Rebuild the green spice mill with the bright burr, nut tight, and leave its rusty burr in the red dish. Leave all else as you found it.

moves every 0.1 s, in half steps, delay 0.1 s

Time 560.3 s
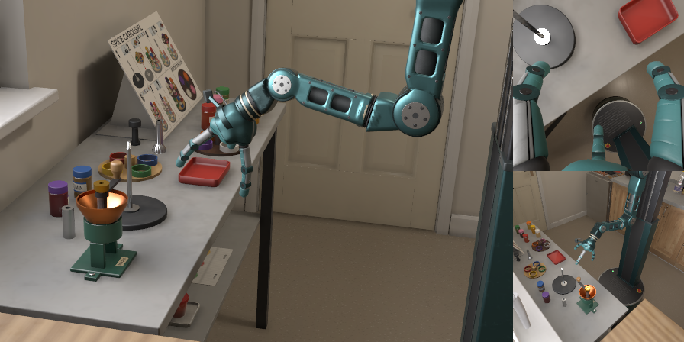C522 R485664657473591532594518529148t500416653i573542653m427542653e581619624

hold
R497494483497496500500t500506500i495497500m505497500
R494482456493488502500t500512500i490494500m510494500
R494472434489482503500t500511500i490494500m510494500
R493468417486478506500t500509500i491495500m509495500
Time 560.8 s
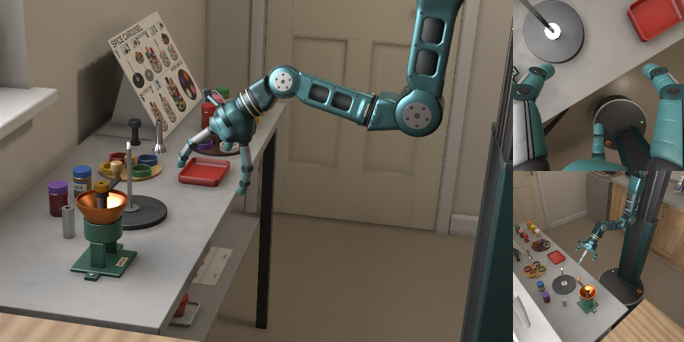C522 R484660646468592524590521537128t500428653i562536653m438536653e582619624

R494466407483476506500t500506500i491495500m509495500
R496464405480474506500t500505500i491495500m509495500
R497464407480474506500t500505500i492495500m508495500
R500464407482474505500t500507500i497498500m503498500
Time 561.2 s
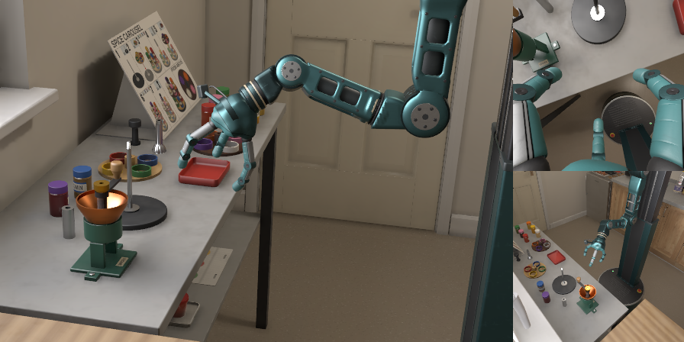C522 R483653627462592507582530549110t500434653i553531653m447531653e584619624

R503464404484476502500t500508500i497498500m503498500
R504464402490478502500t500503500i491495500m509495500
R505466404494478500500t500519499i469482494m531482494
R508466404496478499500t500500499i501500500m499500500
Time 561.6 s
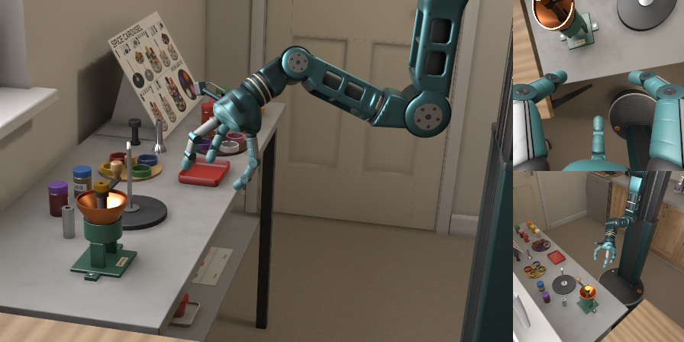C522 R485644603461592492570535562071t500449653i535520651m465520651e582619624

R511466403494478500500t500498499
R514466406496480502500t500492500
R517466406497480500500
R520466406496478499500
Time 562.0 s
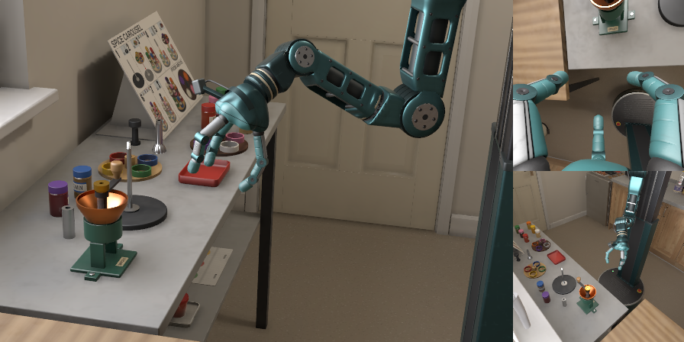C522 R488638584462591485561537570099t500442652i550529653m450529653e578619622

R521466405496478499500
R524466404496480499500
R527466407496480499500
R528466409494478500500
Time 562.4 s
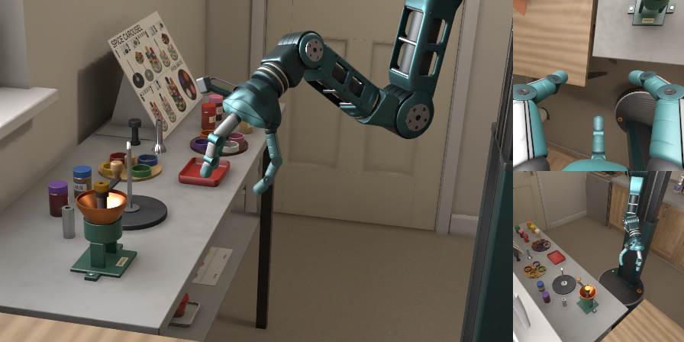C522 R493630563466591477550538578100t500441653i550529653m450529653e571618617

R531466408494478500500
R534466408493478499500
R537466411494478497500
R538466412494480497500
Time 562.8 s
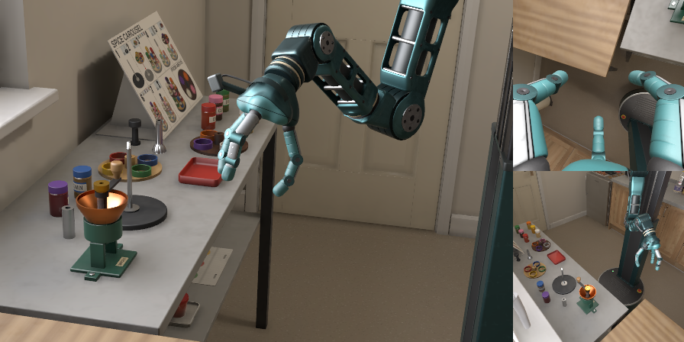C522 R502621540472590468535541584100t500441653i550529653m450529653e565616609

R540466414494480500500
R542468414497480503500
R543468419500480503500
R542470429500484503500
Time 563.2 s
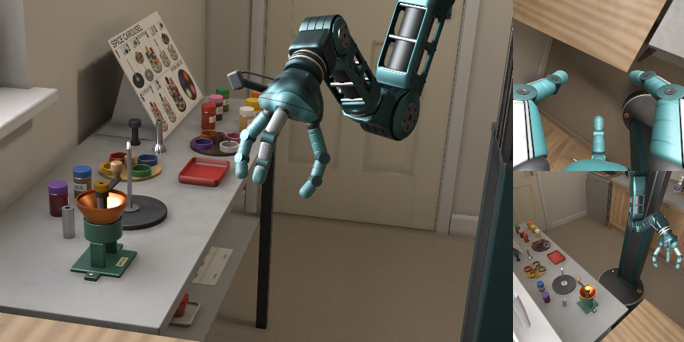C522 R511615523475590463523542588100t500441653i550529653m450529653e562613599

R530480451500490503500
R513492480
R501498499
hold
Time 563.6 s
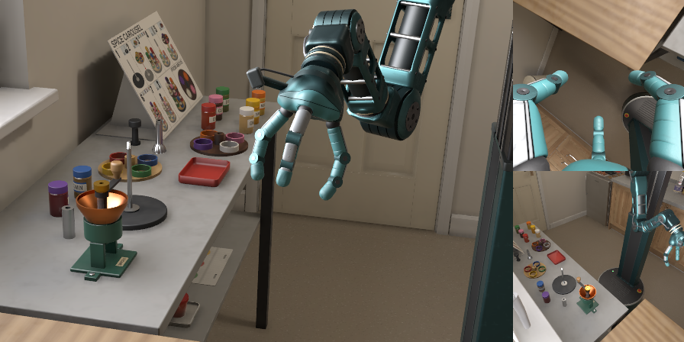C522 R515613517475589462519542589100t500441653i550529653m450529653e562612595

hold
hold
R500500500500498500500 B500500499
B500500490
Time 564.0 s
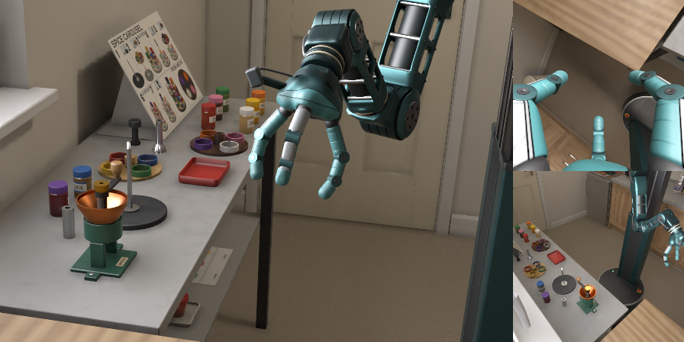C522 R515613517476589462518543589100t500441653i550529653m450529653e562612595

B499500475
B499500458
R497498503 B499500445
R497498503500502500500 B499500436
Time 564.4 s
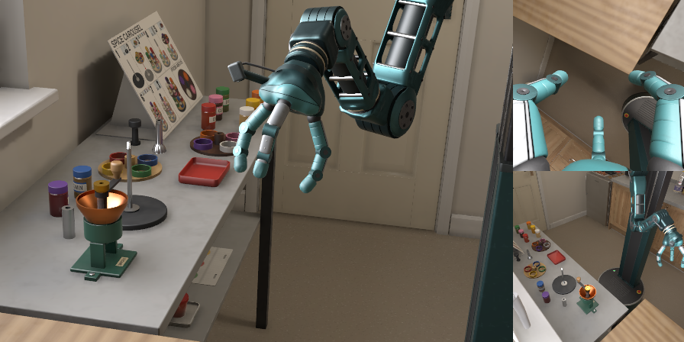C522 R503613528472589465528542586100t500441653i550529653m450529653e559612600

B498500432
B498500433
B499500438
B499500447
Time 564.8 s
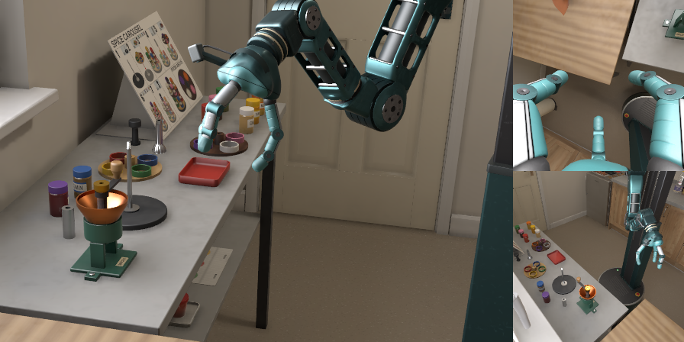C522 R486612552464589473547542577100t500441653i550529653m450529653e556611609

B499500460
B499500475
R501500499 B501500490
R501500496500498500500 B509500495
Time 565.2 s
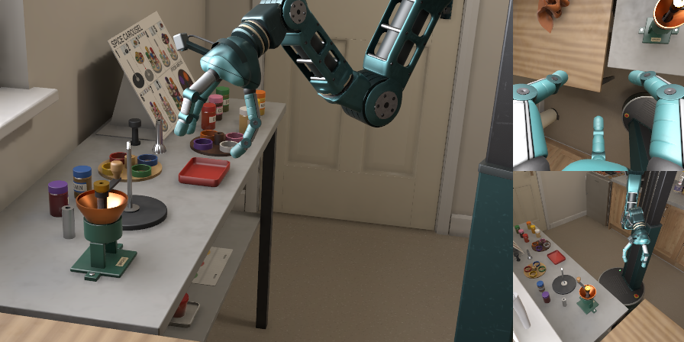C522 R482612560463589475552543574100t500441653i550529653m450529653e556611613

B523500492
R494502503 B537500485
B548499480
B555499476
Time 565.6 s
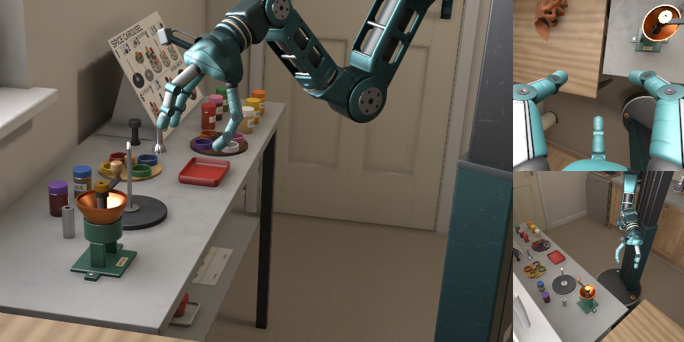C522 R465612575461589477555542572100t500441653i550529653m450529653e543611623

B558499476
B557499477
B551499478
B541499482
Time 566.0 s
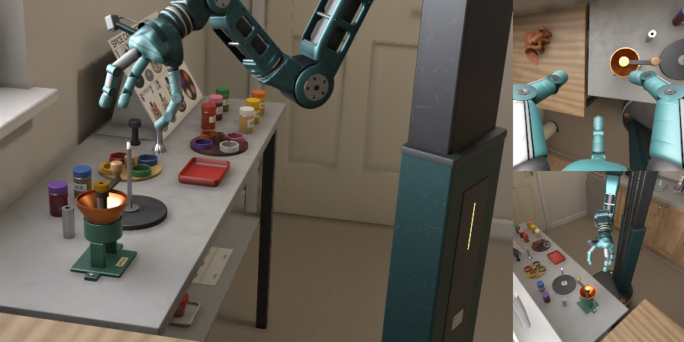C522 R444613597461589479560542568100t500441653i550529653m450529653e524611641

B528500488
B514500495
hold
hold
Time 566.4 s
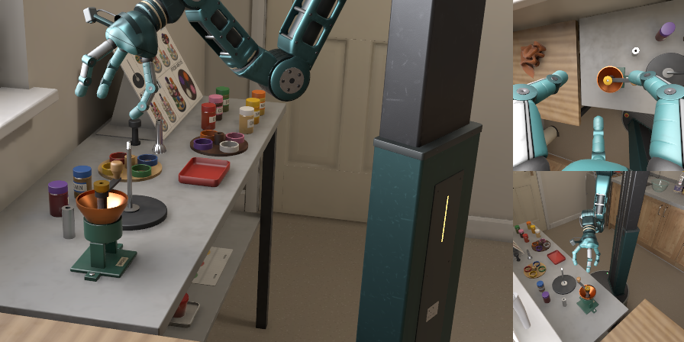C522 R436613606460589479561543567100t500441653i550529653m450529653e517611648

hold
hold
hold
hold
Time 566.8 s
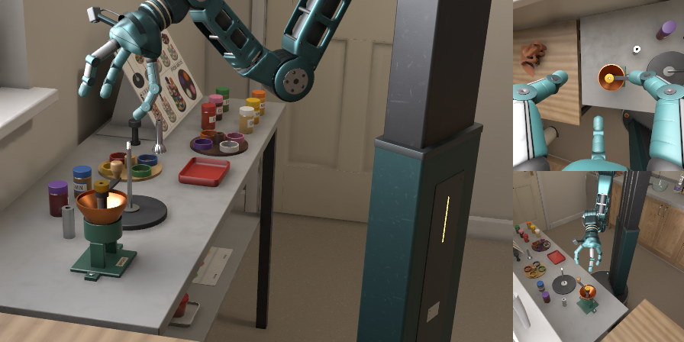C522 R437613605460589480561543567100t500441653i550529653m450529653e518611647

hold
hold
hold
R500506500e500506500
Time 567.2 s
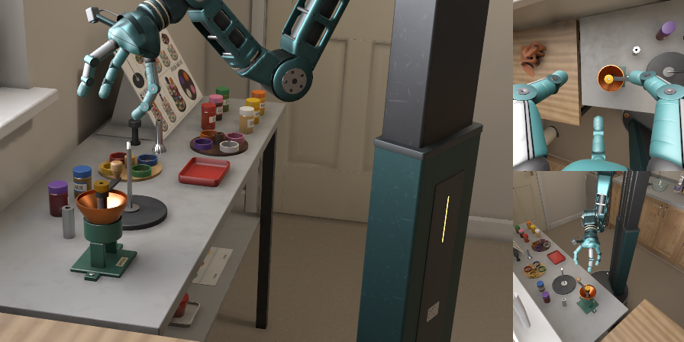C522 R438612604460589480561542567100t500441653i550529653m450529653e518611647

R499522501e500522500
R499538501e500536500
R500548500e504544501
R500550500e506544503
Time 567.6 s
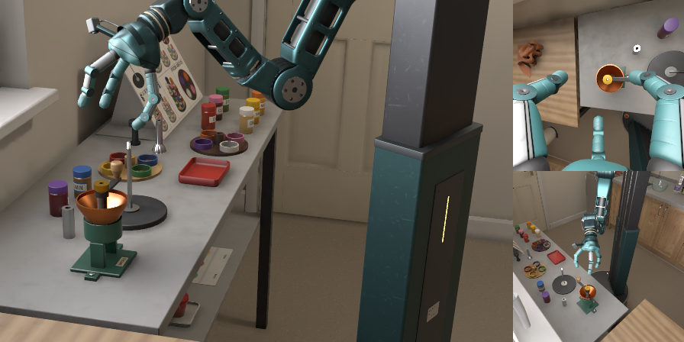C522 R437620605460589480561543567100t500441653i550529653m450529653e518618648

R501544499e503542503
R501534501e496538499
R500518500e491528497
R499504501
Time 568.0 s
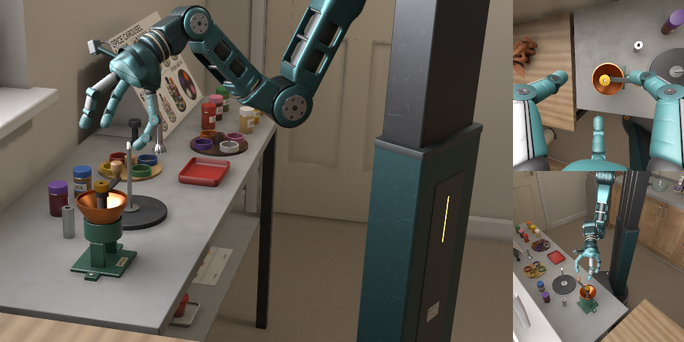C522 R437628605460589480561542567100t500441653i550529653m450529653e518627647

hold
hold
hold
R490518493504504487500t500502500
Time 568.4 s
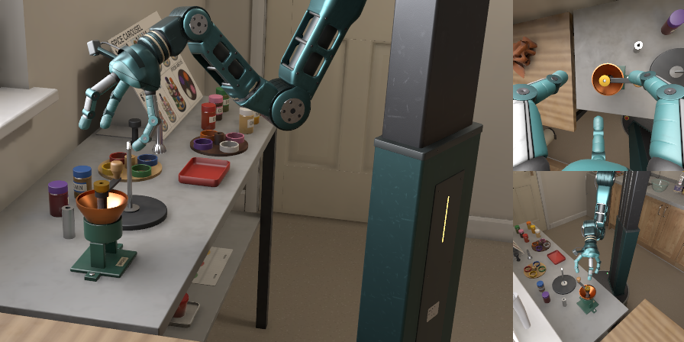C522 R437628605460589480561543567100t500441653i550529653m450529653e518627647

R478534485510508474500t500507500i495497500m505497500
R477542487512508470500t500512500i490494500m510494500
R483544489512508470500t500511500
R488544492512510470500t500501500i499500500m501500500
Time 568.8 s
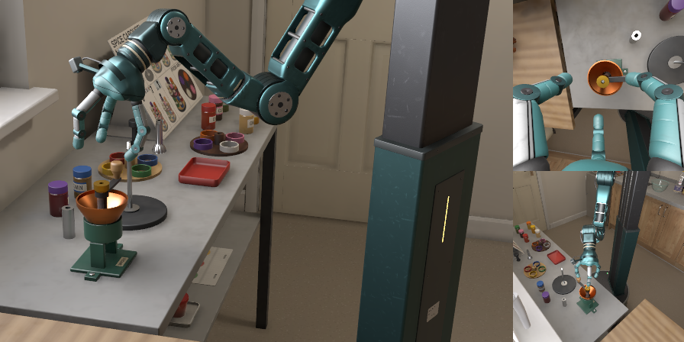C522 R433637602479597490572523566081t500452653i543525653m457525653e509621642

R494542495512510473500t500513498i484491497m516491497
R496538499512508476500t500502500i498499500m502499500
R497532500508506480500t500504499i495497499m505497499
R499522499505504489500t500498501i503502501m497502501
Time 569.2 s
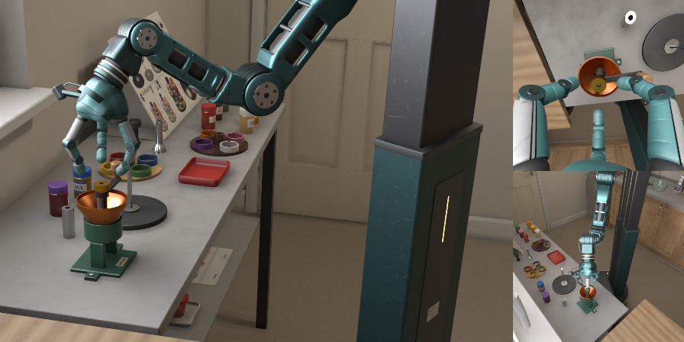C522 R433646602499600499579501562068t500457652i536521652m464521652e502616639

R500510500503502494500
R500502500
hold
hold
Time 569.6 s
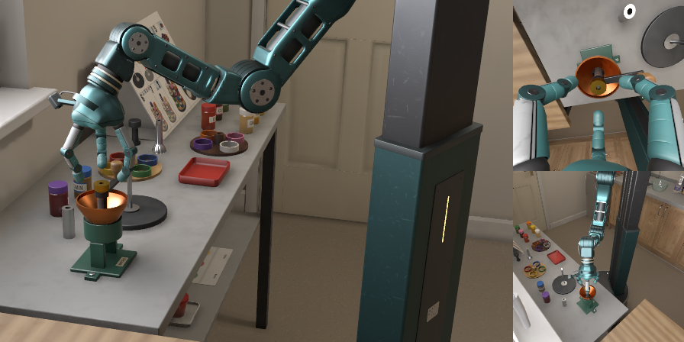C522 R433647602500600500579500561070t500457653i537522653m463522653e502615638

R500512500t500506500i495497500m505497500
R500524500t500512500i490494500m510494500
R500526500t500513500i489494500m511494500
R500522500t500513500i489494500m511494500
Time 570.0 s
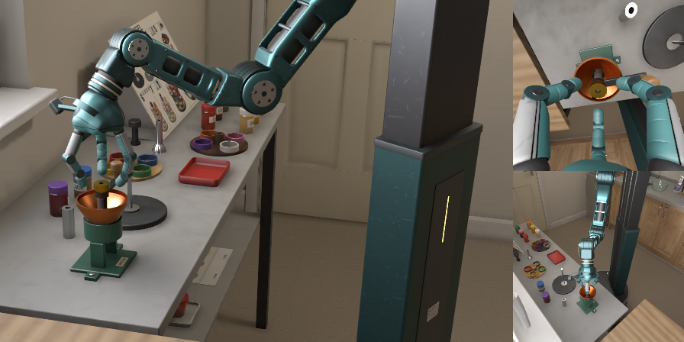C522 R433651602500600500579500561047t500469653i528516653m472516653e503616639

R500518500t500513500i489494500m511494500
R500514500t500512500i489494500m511493500
Rt500506500i495497500m505497500
Rt500500499i495497499m505497499
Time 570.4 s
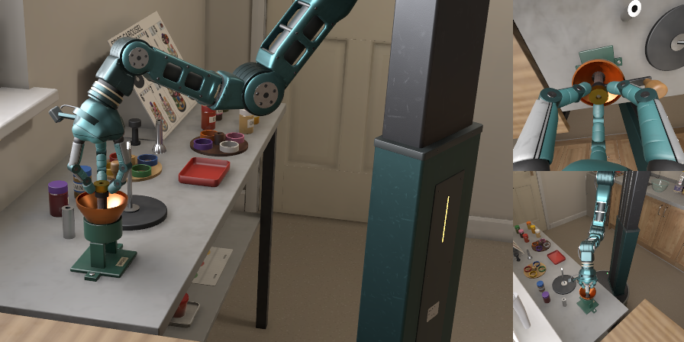C522 R433653602500600500579500561026t500479654i519511653m481511653e503617639

Rt500514493i485491491m516491491
Rt500525487i472484481m528484481
Rt500532480i465480471m536479471
R501500501500494500500t500534478i462478468m538478468
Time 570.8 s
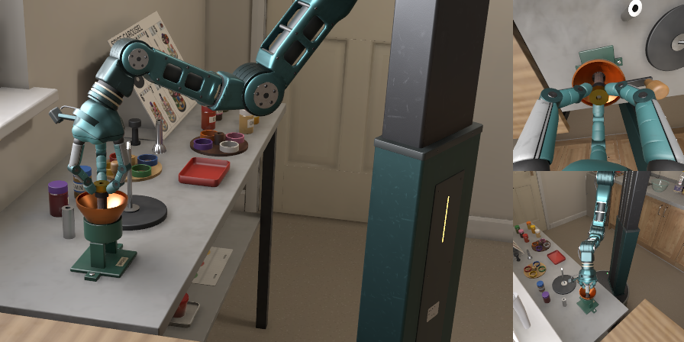C522 R433654601500600500579500562021t500482652i517510652m484509652e504617639

R501498501500462500500t500533479
R501498501500428500500i462478467m537478468
R500498503500410500500t500532479
R499498504500406500500
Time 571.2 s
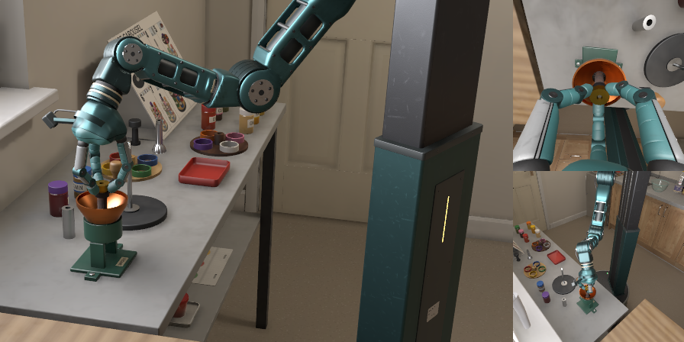C522 R433654601500600500545499590021t500482652i518510652m484509651e500614641

R499498504500406500500i462478468m536479470
R497498503499406499500
R497498503499406499500
R497498503500408500500
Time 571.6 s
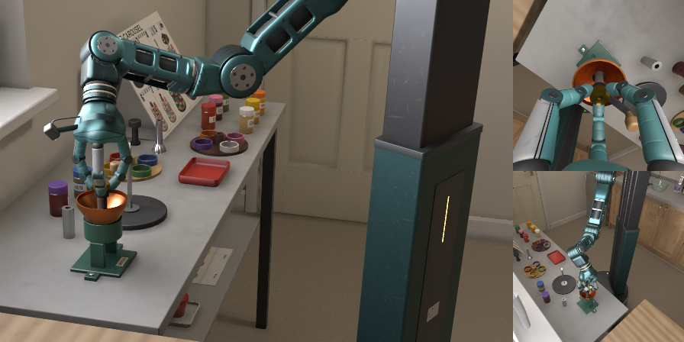C522 R433654601500600501476499597021t500482651i518510652m484509651e490606640

R496498502500408500500
R497498500499414499500
R497498500499446499500i462477467m536479469
hold
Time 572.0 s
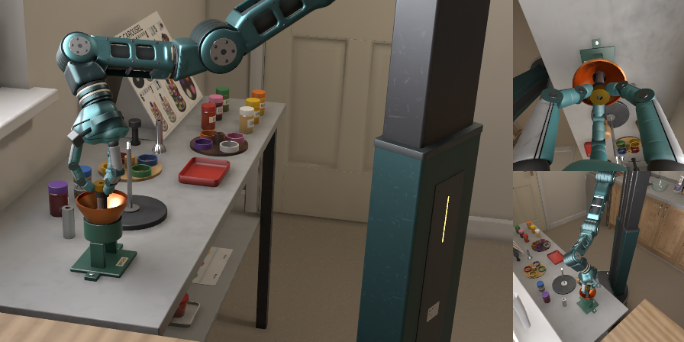C522 R433654602500600500427500569021t500482651i518510652m484509651e482594636

R497498500500496500500
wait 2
Rt500525486i469481478m529484479
R497500500t500509496i488493494m511494494
Rt500499500i500500501m500500501
Rt500499500i501500500m499500500
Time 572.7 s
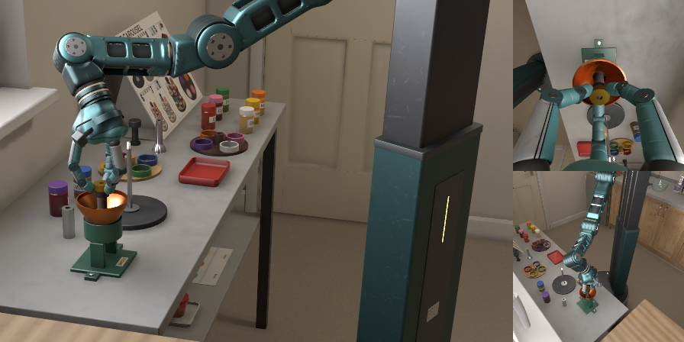C522 R433653602500600500426500567025t500480652i519511653m483510652e482593636

Rt500499500i501501500m499501500
R499498499500502500500t500499499i501501499m499501499
R497488500500514500500t500495499i504503499m495503499
R499476501500528500500t500487500i509505500m489506500
R503470506500536500500t500480500i513508500m484509500
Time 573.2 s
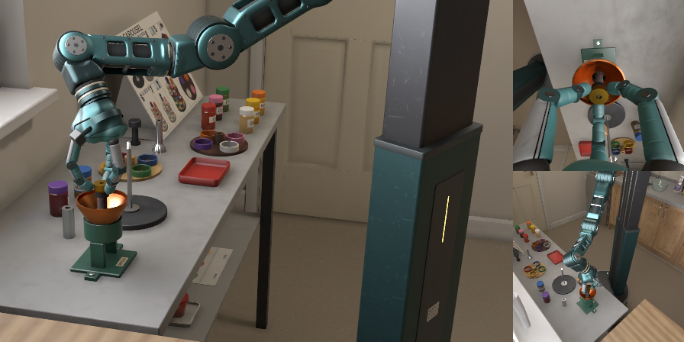C522 R433652602500600500431500573032t500476652i522513652m479512652e483595637

R506472511500536500500t500481501i516509501m484509501
R508480518500536500500t500483500i516509500m484509500
R509490522500536500500t500485500i516509500m485509500
R511500524500536500500t500484500i516509500m484509500
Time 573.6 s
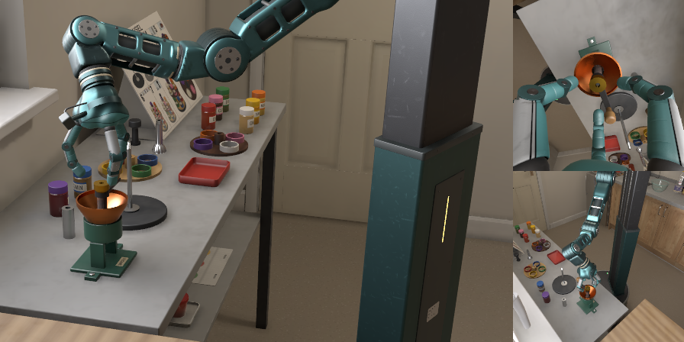C522 R434646605500600500454500589076t500453652i539523653m461523652e488603641

R511508524500536500500t500483500i517510500m484509500
R509514525500534500500t500483500i517510500m484509500
R508518524500534500500t500483500i516509500m484509500
R509518522500536500500t500486501i516509500m484509500
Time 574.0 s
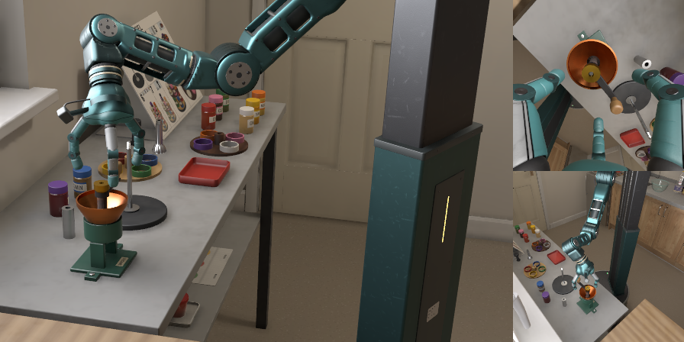C522 R436648610500600500480500598121t500431653i560535653m441534653e494611645

R509516522500536500500t500487500m488507500
R509516522500534500500
R509516525500532500500
R513510539501520501500
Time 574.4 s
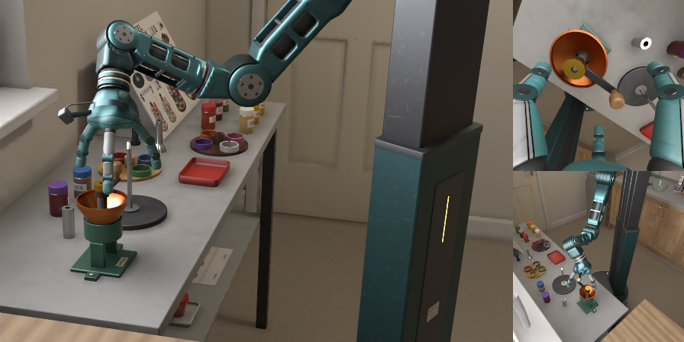C522 R438652615500600500507500600148t500416653i573542653m427542653e500617649

R513504553
R506500549500500500500
R491500538t500504501
R475500526t500505502
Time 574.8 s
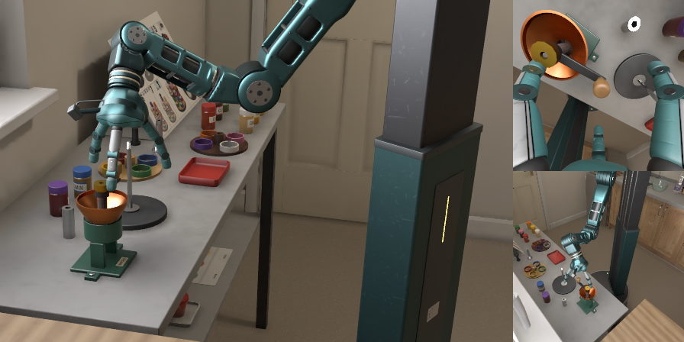C522 R440653625500600500512500599148t500413651i573542653m426542653e503619653

R462500517t500505502
R455500504t500503501
R461500489
R472500477t500497499
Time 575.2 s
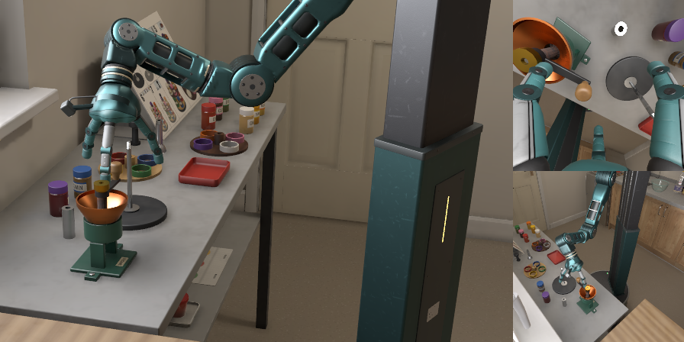C522 R434653627500600500512500599148t500420654i573542653m427542653e497615653

R485498472
R500498470t500495498
R513498471500500500500t500496498
R526500478t500494498
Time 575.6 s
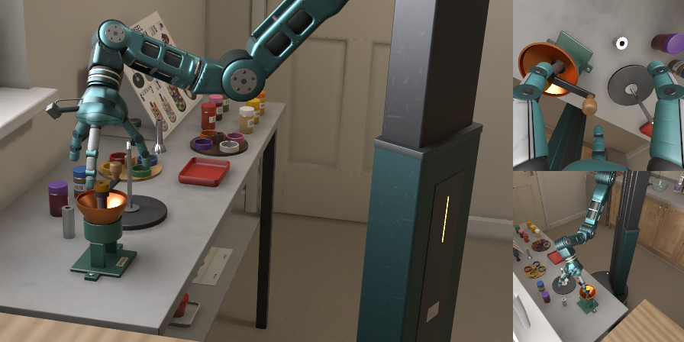C522 R431653621500600500514500599148t500419653i573542653m427542653e496614651

R535500486t500494498
R542500496
R541498506
R532500519t500505502
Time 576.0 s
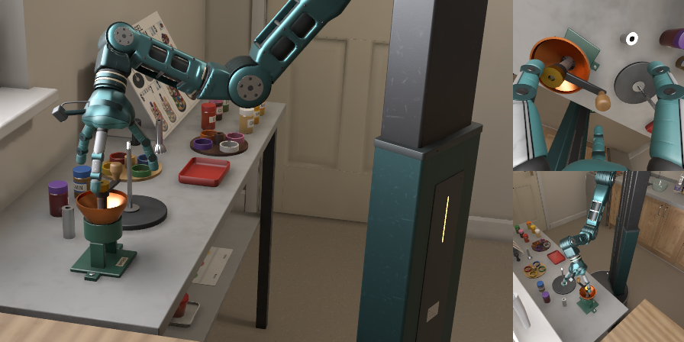C522 R437653619500600500514500599148t500409650i573542653m427542653e501618650

R517502529t500506503
R502502532t500506503
R491502533t500508503
R477500528t500509503
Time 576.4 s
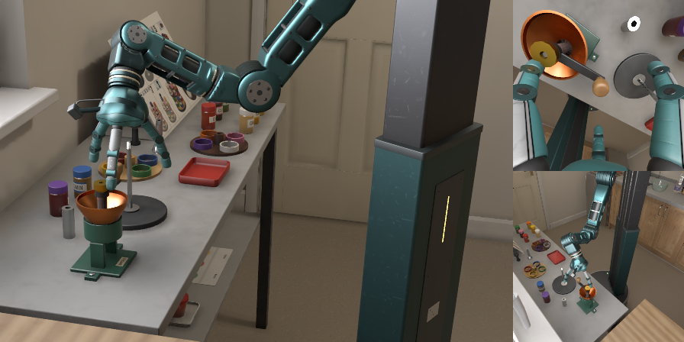C522 R440653625500600499511500599148t500411651i573542653m427542653e503619653

R462500520t500509503
R452502510
R453506494
R468504478t500497499
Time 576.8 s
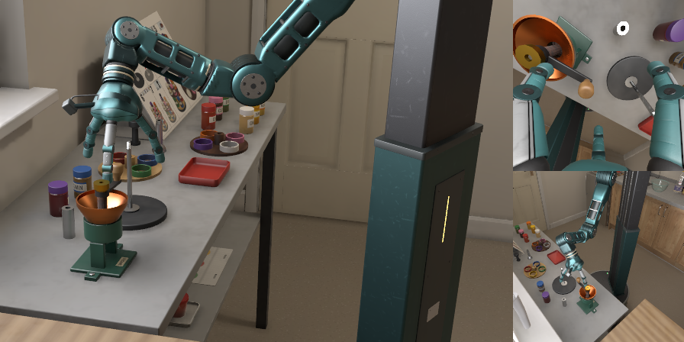C522 R433653627500600500512500599148t500421654i573542653m427542653e497615653

R483498471t500495499
R505496472t500496499
R516496474t500496499
R515500484t500496498
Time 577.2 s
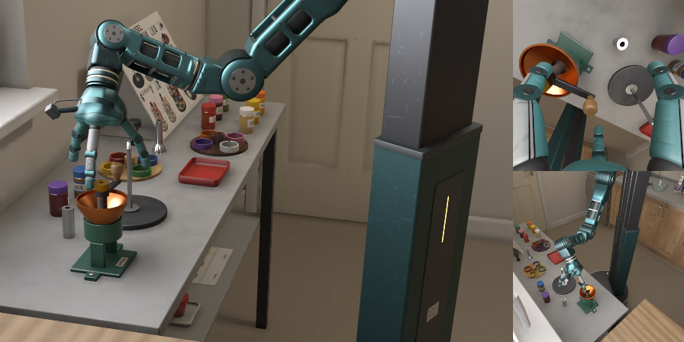C522 R431653622500600500514500599148t500418654i573542653m427542653e496614650

hold
Rt500499499
hold
R508500500
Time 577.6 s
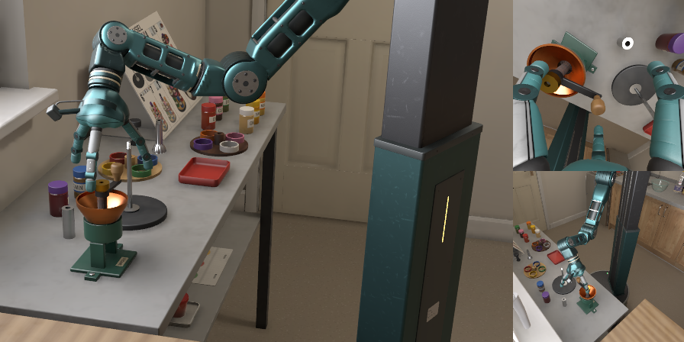C522 R432653620500600500514500599148t500414652i573542653m427542653e496614650

R518500498t500501500
R528500496
R535500500t500503502
R534498507t500506503
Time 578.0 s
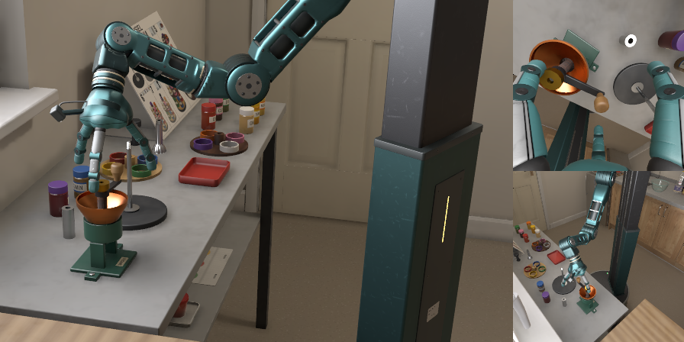C522 R436653619500600500514500599148t500410650i573542653m427542653e500616650

R529500519t500508503
R519502529t500509503
R505502535t500509503
R491500536t500509503
